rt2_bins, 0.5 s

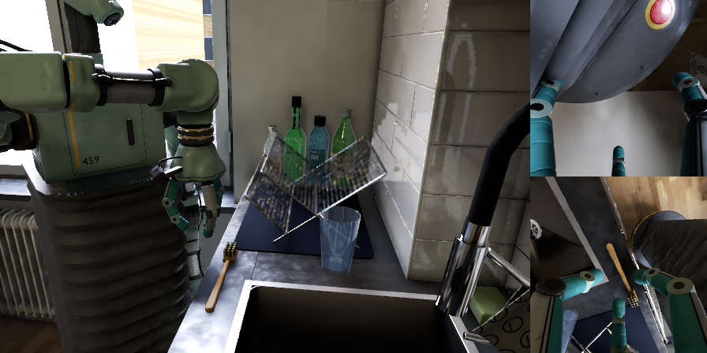R 419 57 1081, 0 0 -100, -99 13 0, 44, tips 0 -32 146, 25 15 146, -25 15 146. L 45 232 365, 12 0 -99, -94 32 -11, 142, tips 0 82 147, 71 -41 147, -71 -41 147. Camera 970 -227 1385, -74 58 -33, 61 79 1

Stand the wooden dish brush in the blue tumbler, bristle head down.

0 131 130 93 128 128 200 167 128 128 128 128 128 128 128 128 128 128 128 128 128 128 128 0 128 128 128 128 128 128 128 128 128
